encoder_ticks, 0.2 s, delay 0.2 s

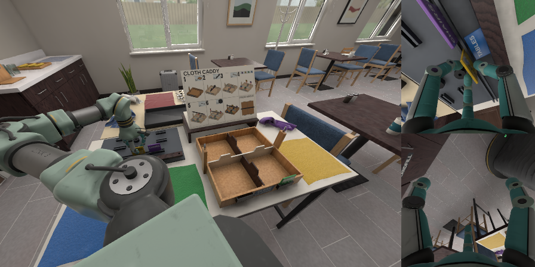R joints -3 126 5 120 -83 88 92, 335 -406 241, 0 0 -100, 0 100 0, 142, tips 0 -82 147, 71 41 147, -71 41 147. L joints 90 135 -96 111 -123 101 -161, 46 635 58, 0 0 -100, -27 -96 0, 24, tips 0 20 147, 17 -10 146, -18 -10 146. Torso joints 352. Base. Head 58 40. Camera 66 73 546, 41 65 -64, 85 -53 0
2012,3481,2103,3412,1103,3045,3095,142,0,-82,147,71,41,147,-71,41,147,3069,3581,955,3312,644,3201,220,24,0,20,147,17,-10,146,-18,-10,146,352,0,0,2048,2708,2503

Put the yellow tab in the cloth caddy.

2012,3481,2103,3412,1103,3045,3095,142,0,-82,147,71,41,147,-71,41,147,3069,3581,956,3312,644,3201,220,11,0,12,147,11,-6,147,-12,-7,146,352,0,0,2048,2707,2503
